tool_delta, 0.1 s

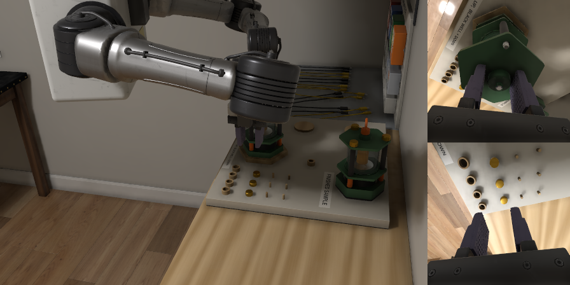R 58 564 1031, 0 100 0, 94 0 -34, 34. L 104 547 1200, 0 100 -1, 98 0 22, 38. Base. Camera 728, -3 48 88, 100 6 0

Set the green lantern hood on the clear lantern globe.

R500500500 L500500500500500500505 B500500500
